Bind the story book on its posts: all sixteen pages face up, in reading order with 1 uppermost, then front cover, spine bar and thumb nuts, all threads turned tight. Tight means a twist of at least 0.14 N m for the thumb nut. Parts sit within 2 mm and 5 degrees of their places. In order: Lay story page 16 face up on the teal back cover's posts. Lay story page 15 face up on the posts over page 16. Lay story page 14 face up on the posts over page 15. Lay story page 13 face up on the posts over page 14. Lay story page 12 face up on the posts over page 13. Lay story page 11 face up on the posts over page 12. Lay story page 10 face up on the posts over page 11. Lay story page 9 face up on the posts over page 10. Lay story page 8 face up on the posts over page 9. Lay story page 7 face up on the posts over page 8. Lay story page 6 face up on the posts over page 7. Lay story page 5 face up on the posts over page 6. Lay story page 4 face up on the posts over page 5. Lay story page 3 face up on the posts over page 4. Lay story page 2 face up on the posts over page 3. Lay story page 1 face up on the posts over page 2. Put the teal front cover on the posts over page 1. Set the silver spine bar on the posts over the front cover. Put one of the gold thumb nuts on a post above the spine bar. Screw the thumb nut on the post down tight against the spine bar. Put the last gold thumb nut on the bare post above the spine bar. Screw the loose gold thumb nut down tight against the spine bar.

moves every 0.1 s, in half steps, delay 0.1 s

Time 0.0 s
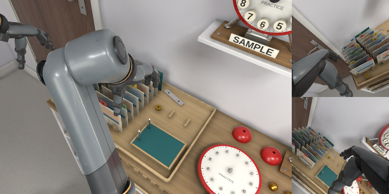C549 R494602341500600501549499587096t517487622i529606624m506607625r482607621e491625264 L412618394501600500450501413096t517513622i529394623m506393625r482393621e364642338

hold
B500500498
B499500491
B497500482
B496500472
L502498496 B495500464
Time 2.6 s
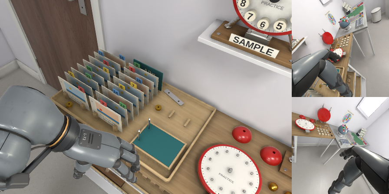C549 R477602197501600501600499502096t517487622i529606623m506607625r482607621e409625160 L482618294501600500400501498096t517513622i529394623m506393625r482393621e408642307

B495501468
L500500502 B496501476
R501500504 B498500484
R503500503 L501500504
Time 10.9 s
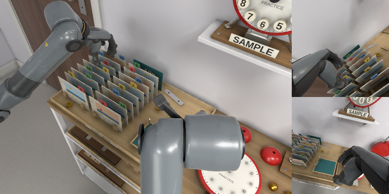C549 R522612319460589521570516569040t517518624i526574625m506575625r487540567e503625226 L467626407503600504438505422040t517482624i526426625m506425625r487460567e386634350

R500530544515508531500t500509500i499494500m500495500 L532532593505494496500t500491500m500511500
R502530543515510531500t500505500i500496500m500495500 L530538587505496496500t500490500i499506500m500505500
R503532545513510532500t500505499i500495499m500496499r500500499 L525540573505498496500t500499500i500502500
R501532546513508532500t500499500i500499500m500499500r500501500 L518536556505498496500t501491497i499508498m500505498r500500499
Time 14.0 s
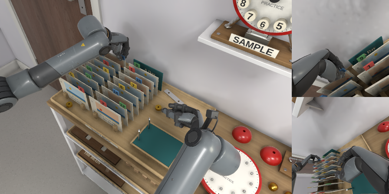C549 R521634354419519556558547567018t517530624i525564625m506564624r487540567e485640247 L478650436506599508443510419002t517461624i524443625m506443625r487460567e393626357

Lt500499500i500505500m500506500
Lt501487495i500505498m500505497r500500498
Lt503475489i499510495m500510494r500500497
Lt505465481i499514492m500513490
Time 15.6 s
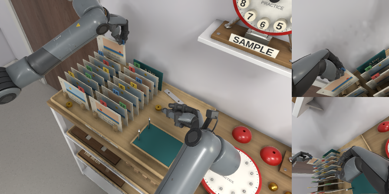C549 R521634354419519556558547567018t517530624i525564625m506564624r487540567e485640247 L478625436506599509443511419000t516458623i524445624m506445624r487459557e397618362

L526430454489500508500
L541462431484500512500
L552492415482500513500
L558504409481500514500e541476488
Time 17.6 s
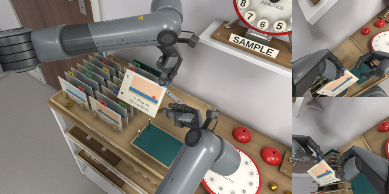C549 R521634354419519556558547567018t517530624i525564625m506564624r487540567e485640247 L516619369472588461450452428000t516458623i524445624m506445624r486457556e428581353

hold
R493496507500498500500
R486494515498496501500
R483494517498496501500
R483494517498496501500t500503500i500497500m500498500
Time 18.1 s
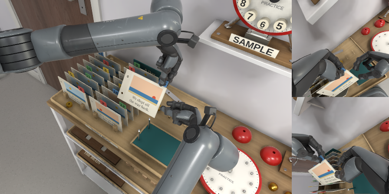C549 R520633356418519554556547568018t517530624i525564625m506564624r487540567e485639248 L516619369472588461450452428000t516458623i524445624m506445624r486457556e428582353

R482496516t500506500i500495500m500496500
R481498514m500495500
R483500510t500505500i499495500m500495500
R487500507t500504500i500495500m500495500
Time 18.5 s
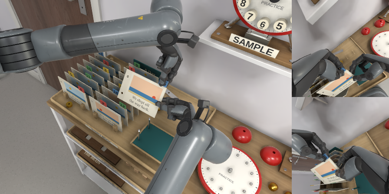C549 R515632360417519553555548568007t517536624i525559625m506559624r487540567e484639250 L516619369472588461450452428000t516458623i524445624m506445624r486457556e428582353

R494500505t500504500i499495500m500495500
R495498504t500504500i499494500m500495500
Rt500501500i500499500m500495500
Rt501507497i500496498m500498498r500500499 Lt507470485i499518492
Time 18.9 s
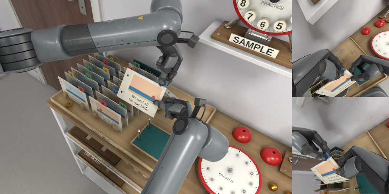C549 R514632361417519553555548568001t517538624i524555626m506554625r487540567e484640250 L516619369472588461450452428000t516458623i524445624m506445624r486457556e428582353

R497500500t502520492i499490496m500494496r500500497
Rt504530485i499484493m500489493
R498500501t505531484i499483492m500487492r500500497
Rt505530485i499482492m500486492r500500497
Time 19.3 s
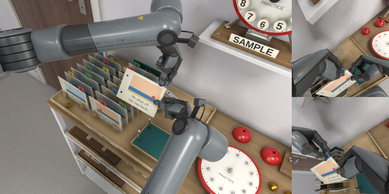C549 R514632360417519553555548568000t517541623i524555625m506554624r487540564e483640250 L516619369472588461450452428000t517458623i524445624m506446624r486457556e428582353

Rr500500497
Rr500500497
Rr500500497
R498498501
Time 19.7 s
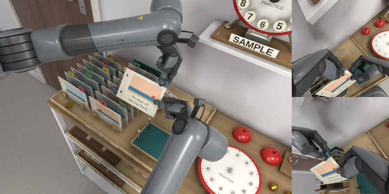C549 R514632361417519553555548568000t517541623i524555625m506554624r487540560e483640250 L516619369472588461450452428000t517458623i524445624m506446624r486457556e428582353

Rr500501497
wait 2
Rr500501499 L500500500t503484494i499509497m500508496
L500498500t501500500i500501500m500501500
Lt500501500i500499500m500499500
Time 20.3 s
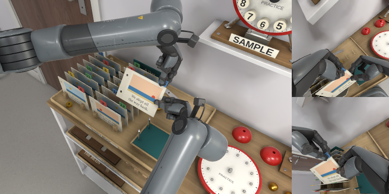C549 R514632361417519553555548568000t516541623i524555625m506554624r487542557e483640250 L516619369472588461450452428000t517459624i524445625m506446624r486457556e428581353

L501496502t500501500i500498500m500498500
L506482508t500501499i500498499m500498499
R499500498 L508468519502500499500t500502499i500497499m500497499
R503502493495500504500 L496478535510500493500t500507500i501495500m500495500r500502504
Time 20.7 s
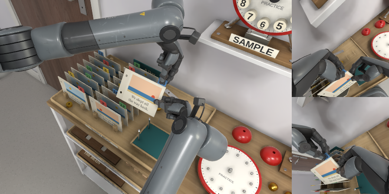C549 R514632361417519553555548568000t516541623i524555625m506554624r487542557e483640250 L517616370472588461449452428002t517461623i524443624m506443624r486457556e429580352

R508504487487502507500 L477502551519500486500t500506500r500503506
R511506485480502510500 L461528562526500481500i500498501r500502507
R514506482477502512500 L452542564529500479500r500501506
R518508477473502514500 L449548559529500479500r500500505
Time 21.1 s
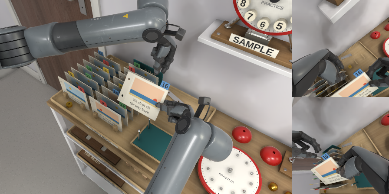C549 R516633357417520552552560561000t516541623i524555625m506554624r487542557e486638250 L510620384484596478444473421012t517467623i525438625m506439624r487460563e416589365

R521508470470504517500 L451550555529500479500e406556548
R521508470468504518500 L453548554529500479500
R520508473468504518500 L453550554528500480500
R520508473469504515500 L461556545523500484500
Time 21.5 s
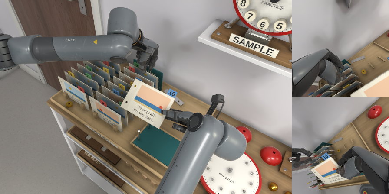C549 R520635352416520549545577545000t516541623i524555625m506554624r487542557e490636250 L502629395498600497442497418012t517467623i525439625m506439624r487460566e401598372

R520510473469502515500 L472558533516500488500
R522512472470502517500 L486550518510502493500
R522518472468504518500t506529485i498481491m500487493r500501499e529476499 L495536506
R520526473470504517500e533472491 L498520501
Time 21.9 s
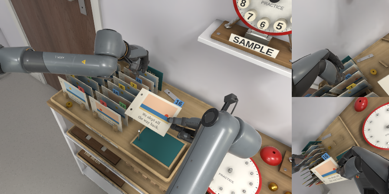C549 R524638346414521547535590525000t517541623i524555625m506554624r487542557e496631251 L497641402506599508442510419012t517467623i525439625m506439624r487460566e389606373

R517534473472502515500e533470488
R517538476473502514500e530472491
R515538479478502511500e526476491
R509532486483502507500e518482494
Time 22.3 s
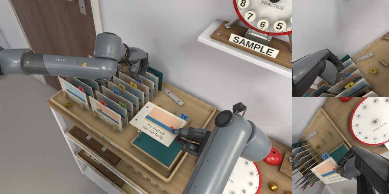C549 R528646340413520544524597503000t517541623i524555625m506554624r486543556e504624248 L497643402506599508442510419012t517467623i525439625m506439624r487460566e388607373

R506524491489502505500e512486496
R504512495495500504500
hold
hold
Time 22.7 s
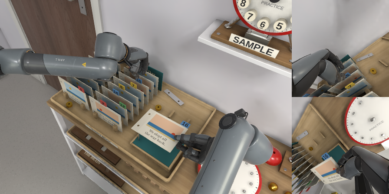C549 R530649339412520543521598497000t517541623i524555625m506554624r486543556e506622248 L497642402506599508442510419012t517467623i525439625m506439624r487460566e388607373

hold
hold
R500508500499498496500
R503516500498494494500
R503512500499496496500
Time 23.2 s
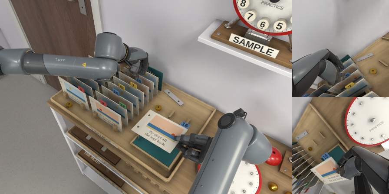C549 R530651339412522542523597497000t517541623i524555625m506554624r486543556e506622248 L497642402506599508442510419012t517467623i525439625m506439624r487460566e388607373

R501506502
R500502500499500498500
hold
hold
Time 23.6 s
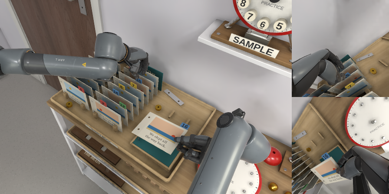C549 R530652339412524541525597497000t517541623i524555625m506554624r486543556e506622249 L497642402506600508442510419012t517467623i525439625m506439624r487460566e388607373

hold
R500504500 L499512498
R501508502501500502500 L496524495
R500514503 L496530495
R498516501 L499528498t500499500i500504499m500502500
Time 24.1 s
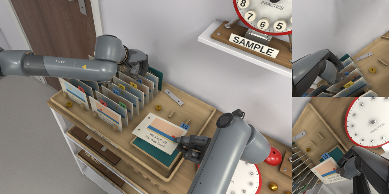C549 R530653339412523541524597497000t517541623i524555625m506554624r486543556e506622249 L496645402506599508442510419012t517467623i525439625m506439624r487460566e388608373

R499518498 L498520501t500496500i499506499m500505500
R500520500 L500510500i499506500
R500520500 L500504500m500505500
R500518500 Lt500497500i500504500m500505500
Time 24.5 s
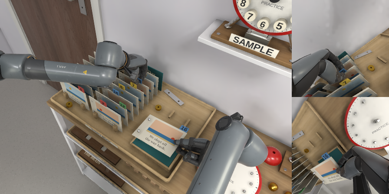C549 R530657339412523541524597497000t517541623i524555625m506554624r486543556e505622250 L496649402506599508442510419005t517465623i524444624m506442625r487460566e388610372

Lt500497500i500504500m500505500
Lt500497500m500504500
R499500498 Lt501490496i500505497m500504497r500500499
Lt503478491i499511495m500509494r500500497
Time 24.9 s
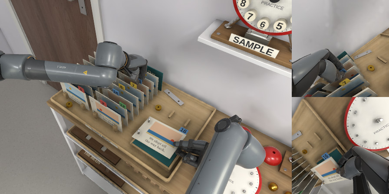C549 R530659339412523541524597497000t517541623i524555625m506554624r486543556e505622250 L496650402506599508442510419000t517463624i524447625m506447625r487460566e388610372

R500500500 Lt505469484i499515492m500514491
Lt504471485i499516493r500500497
Lr500500497
L497498500i499517492
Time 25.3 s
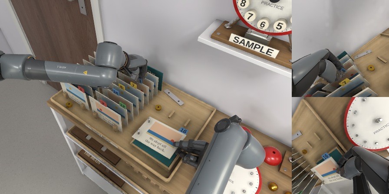C549 R530660339412523541524597497000t517541623i524555625m506554624r486543556e505623250 L496650402506600508442510419000t517460622i524447624m506447624r487460563e388610372

Lr500500497
hold
L500500500t505472486r500500497
Rt505529486i498480490m500488494
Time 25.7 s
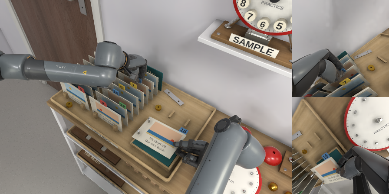C549 R530660339412523541524597497000t517541623i524555625m506554624r486543556e505623250 L496650402506599508442510419000t516460622i524447624m506447624r487459560e387610372

R500500500498500497500t502515494i499490496m500494497 L500490500
R497502500494500492500t501500500i500500501m500499500 L500470500r500499499
R494504502492500489500t500499500i500501500m500501500 L500448500e504478512
R491506501489500485500t500499500i500502500m500502500 L500432500e506470515
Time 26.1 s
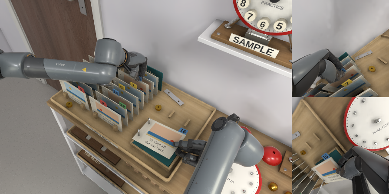C549 R530660339413529540529595493000t517538623i524556626m506554624r486543556e505623250 L496644402506599508442510419000t516460622i524447624m506447624r487459558e388608373

R493506500488500484500t500499499i500503499m500502499 L501420502498498504500r500499499e514466512
R496506501491500487500t500498499m500503499 L504408505495498504500e519458513
R497504500492498489500t500495500i500505500m500506500r500499504 L508404501494500505500
R500502500489498485500r500497506 L511408492489500508500
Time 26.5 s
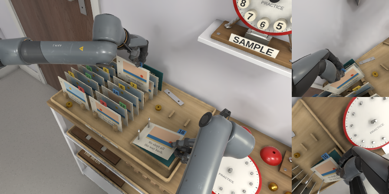C549 R529662339417541537539591486006t517536623i525559625m506558623r486543557e505623249 L497625402504600505442506418000t517460622i524447624m506447624r487458557e391599376

R505504496486500481500t500496501i500503500r500498507 L517430476482500513500
R511508492484500477500m500501501r500499506 L523470456477500516500
R516508488484500477500r500500505 L530498442474500519500
R518502487487500482500 L529510437472500520500
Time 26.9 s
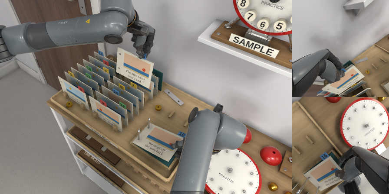C549 R531664338424556532551583477013t517532623i525562625m506562624r487540564e506622249 L500616395494599491443489419000t517460622i524447624m506447624r487458557e400593374

R515490489499498488500t500497500i500502500m500502500 L529510437472500520500
R509474496511496495500 L527510438474500519500
R507456500520494498500 L525508445476500518500
R507442500530494498500 L520508453479500515500
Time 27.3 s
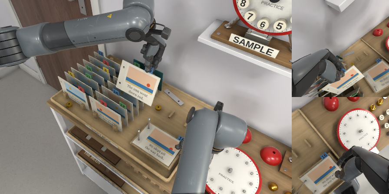C549 R534660336428561532558579480017t517530624i525564625m506564625r487540566e507621247 L506618381480594471446465424000t517460622i524447624m506447624r487458557e413589367

R507436503536492499500 L516506464484500512500
R505436504536490499500 L511504475490500507500
R498444511535490497500 L507502485495500504500
R491456519535492497500 L501502494496500501500
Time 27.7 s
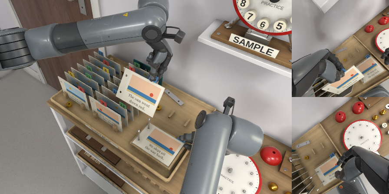C549 R535646337426553542560580505018t517529624i525564625m506564625r487540566e507623240 L509619373472588461449453428000t517460622i524447624m506447624r487458557e421586361

R483468524536492499500
R477478529538492497500 L498500501500500500500
R473484534538490498500
R471484535536490499500
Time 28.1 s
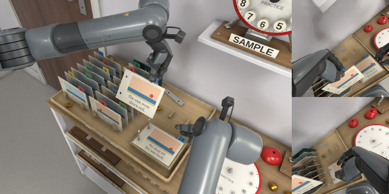C549 R531640343424542550561573530018t517529624i525564625m506564625r487540566e503627237 L509619373472587460449451429000t517460622i524447624m506447624r487458557e422586360

R473484534535492497500
R471486535536492496500
R473484534535492497500 L500500500
R475486533533492498500
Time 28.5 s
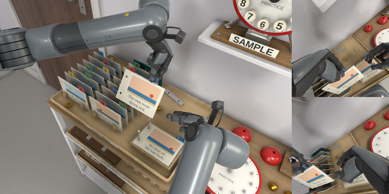C549 R525636351422529555560560553018t517529624i525564625m506564625r487540566e497632238 L509619373472587460449452429000t517460622i524447624m506447624r487458557e422586360

R478488528530494498500
R482490520523496498500
R489494513514496499500
R496498505
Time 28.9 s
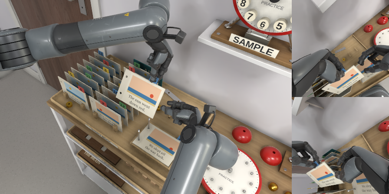C549 R520633357419520556558547567018t517529624i525564625m506564625r487540566e493636240 L509619373472587460449452429000t517460622i524447624m506447624r487458557e422586360

hold
hold
R492498496500498503500
R484498492499494506500
R482498498
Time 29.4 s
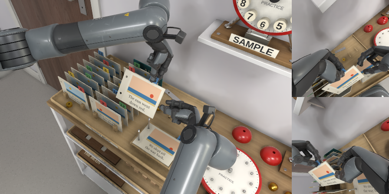C549 R519633357418518555556547568018t517529624i525564625m506564625r487540566e492636241 L509619373472587460449452429000t517460622i524447624m506447624r487458557e422586360

R483498507t500503500i500496500m500497500
R479498512t500505500i499494500m500495500
R481500514t500505500m500495500
R484500512t500505500i499494500m500495500
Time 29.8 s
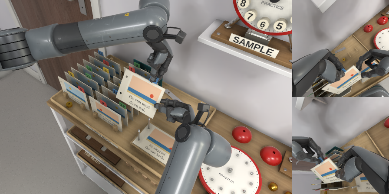C549 R515632358417517553554548569011t517533624i525560625m506561625r487540566e491637241 L509619373472587460449452429000t517460622i524447624m506447624r487458557e422586360

R487500507t500504500i499494500m500495500
R492500503t500504500i499494500m500495500
R495500504t500504500i500496499m500494500
Rt500501500i500497499m500499500
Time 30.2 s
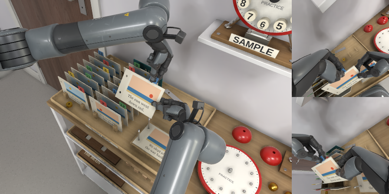C549 R513632360417517553554548569001t517537624i524555626m506555625r487540566e490637242 L509619373472587460449452429000t516460622i524447624m506447624r487458557e422586360

R497498502t502512496i499492497m500495497r500500499
Rt503524489i499486494m500491493r500500497
Rt505532483i498481491m500486491
Rt505530484m500487492r500500497
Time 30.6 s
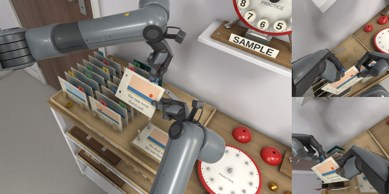C549 R512632360417517553554548569000t517539623i524554625m506552623r487541565e490637242 L509619373472587461449452429000t516460622i524447624m506447624r487458557e422586360

Rt505530485i498481491m500487493r500500497
Lt504479491i499513494m500511495
Rr500500497 L500500500t501492497i500505498m500504498
Lt500501500i500499500m500499500
Rr500501497 L500498500t500501500
L501496502t500501500i500498500m500498500
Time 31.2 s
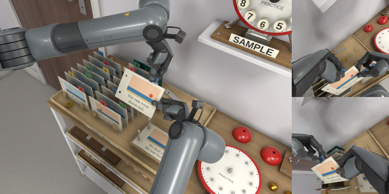C549 R512632360417517554554548569000t517540623i524554625m506552623r487541560e490637242 L509619373472587460449452429000t516462623i524447624m506447624r487458557e422586360

L506480508t500501500i500498500m500498500
R499500498r500501498 L507468517502500499500t500504500i501493500m500494500r500501502
R504502492495500504500 L485478523511500492500t500505500m500494500r500501505
R509504489487502507500 L458502523519500486500t500503500r500502506e431542555
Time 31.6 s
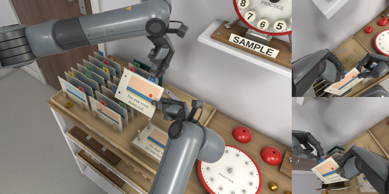C549 R512632360417517553554548569000t517540623i524553625m506552623r487542558e490637242 L510616375472588461449452429004t516464623i524443625m506444624r487458557e423583359

R512506486480502510500 L433528524526500481500r500501506e401564564
R514506482475502510500 L421542520529500479500t501500501r500501505e389570555
R518508477472502513500 L417550518529500479500
R522508472471502514500 L422548512529500479500r500500502
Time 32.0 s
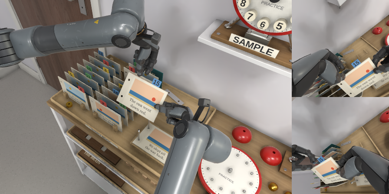C549 R515634356417519552551563559000t517540623i524553625m506552623r486542556e495634241 L496622381487597481444477421012t517467623i525439625m506439624r487460565e397598374

R523510471469502515500 L424548511530500481500
R525508472467504516500 L425548512529500482500
R521510475467504516500 L438554510521500485500
R521510475469502515500 L456558507515500489500
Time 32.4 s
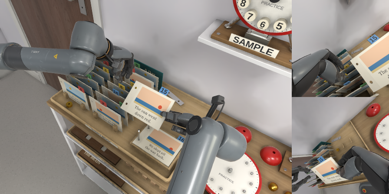C549 R520636351415520549544579543000t517540623i524553625m506552623r486542556e499630242 L481631384501600501442501418012t517467624i525438625m506439624r487460566e379606376

R523514474469502515500 L478550504509500496500
R525518472469502515500 L492536503504500499500
R523528474469502515500 L498520501
R521536475471502514500
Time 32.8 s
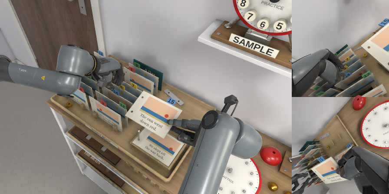C549 R524639345414521546535591522000t517540623i524553625m506552623r486542556e504625244 L475642386506599509443511419012t517467624i525438625m506439624r487460566e369611374

R518538480474502512500
R514538482478500511500
R512532486483500507500
R507524490489502505500i498480491m500488494r500501500
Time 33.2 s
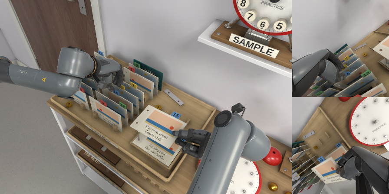C549 R529647340412522543525597503000t517540623i524553625m506552623r486542556e506622247 L475643386506599509443510419012t517467624i525438625m506439624r487460566e368612374

R502512496494502502500
hold
hold
R500500500 L500500500
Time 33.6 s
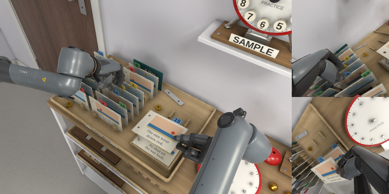C549 R529650339412522542523597497000t516540623i524553625m506552624r486543556e507621248 L475643386506599509443510419012t517467624i525438625m506439624r487460566e368612374

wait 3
R502500499
hold
R500500500
hold
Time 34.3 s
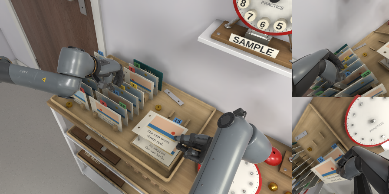C549 R530651339412522542523597497000t516540623i524553625m506552624r486543556e507621248 L475643386506599509443510419012t517467624i525438625m506439624r487460566e369612374

hold
R500506500501498502500
R500512503500496503500
R500510503500496503500
hold
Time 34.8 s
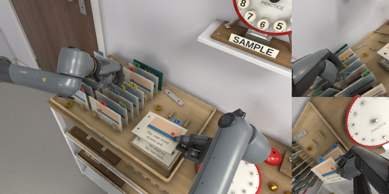C549 R530652339411521541522598497000t516540623i524553625m506552624r486543556e507621249 L475643386506599509443510419012t517467624i525438625m506439624r487460566e369612374

hold
hold
hold
R502504499499500498500 L502512499e497498502
